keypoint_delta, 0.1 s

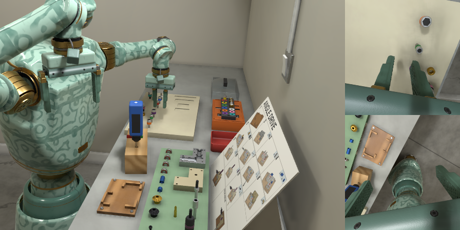R -227 320 784, 0 100 0, -81 0 -58, 110. L -30 534 1315, 1 100 0, -98 1 21, 29. Base. Camera 631, 2 40 92, 100 -4 0

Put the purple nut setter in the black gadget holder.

R499499501501501501501500501 L499500501501500500501499500 B492498534
